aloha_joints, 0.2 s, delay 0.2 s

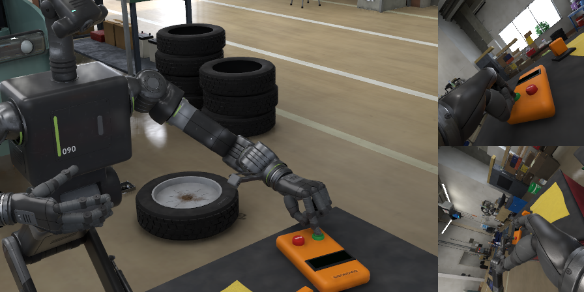R joints 33 36 1 113 -85 56 -106, 489 -167 228, -3 99 17, 98 6 -20, 96, tips 15 -12 123, 21 106 124, 4 106 125, -13 107 122, -28 104 102. L joints 44 38 -31 101 9 -51 42, 657 260 47, 62 0 -78, -78 -1 -62, 0, tips 21 -44 80, 17 -49 125, 6 -44 74, -10 -40 66, -22 -38 59. Torso joints 242. Camera 1447 -555 719, -75 54 -39, 60 80 -4
[0.761, 0.669, -0.534, 1.763, 0.155, -0.888, 0.728, 0.00, 0.021, -0.044, 0.080, 0.017, -0.049, 0.125, 0.006, -0.044, 0.074, -0.010, -0.040, 0.066, -0.022, -0.038, 0.059, 0.573, 0.632, 0.017, 1.972, -1.489, 0.969, -1.847, 1.00, 0.015, -0.012, 0.123, 0.021, 0.106, 0.124, 0.004, 0.106, 0.125, -0.013, 0.107, 0.122, -0.028, 0.104, 0.102, 0.242]

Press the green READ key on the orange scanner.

[0.788, 0.670, -0.538, 1.766, 0.183, -0.923, 0.711, 0.00, 0.021, -0.045, 0.081, 0.017, -0.047, 0.125, 0.006, -0.044, 0.074, -0.010, -0.040, 0.066, -0.022, -0.038, 0.059, 0.576, 0.633, 0.016, 1.972, -1.490, 0.970, -1.845, 1.00, 0.015, -0.012, 0.123, 0.021, 0.106, 0.124, 0.004, 0.106, 0.125, -0.013, 0.107, 0.122, -0.028, 0.104, 0.102, 0.241]
